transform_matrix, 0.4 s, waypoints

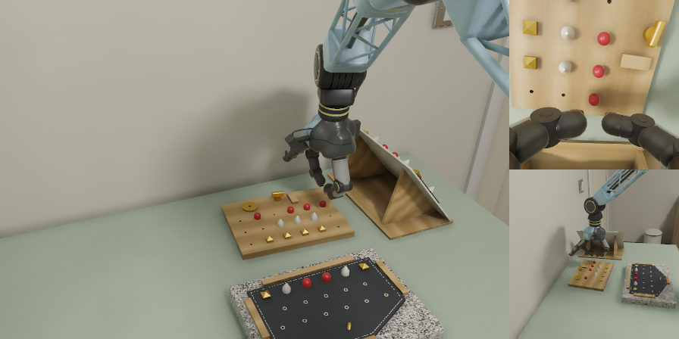R 843 -351 63, 5 -1 -100, 98 -21 5, 13, tips 0 -19 158, 30 125 157, 0 17 160, -30 125 157. Camera 204 274 640, 71 -49 -52, -57 -82 0
matrix: 0.212 0.976 0.047 0.843 0.977 -0.212 -0.010 -0.351 0.000 0.049 -0.999 0.063; gripper: 0.013; thumb: 0.000 -0.019 0.158; index: 0.030 0.125 0.157; middle: 0.000 0.017 0.160; ring: -0.030 0.125 0.157

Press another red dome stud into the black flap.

matrix: 0.212 0.976 0.057 0.845 0.977 -0.212 -0.014 -0.352 -0.001 0.059 -0.998 0.060
